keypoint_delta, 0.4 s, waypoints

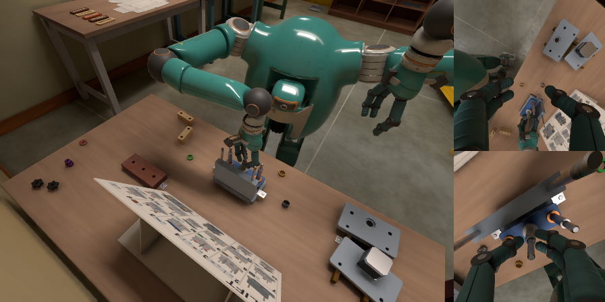R 93 568 453, -1 100 0, -47 0 88, 17, tips 0 -18 145, 12 17 146, -12 17 146. L 390 349 423, 0 100 1, -14 1 -99, 50, tips 0 34 146, 12 -33 147, -12 -33 146. Base. Camera 682, 4 75 66, 100 -6 0

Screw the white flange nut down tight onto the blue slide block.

R501500500494500510505500490t500506500i500493500m500494500 L499500501501499503499500494t500499500i500501499m500501500 B501500500
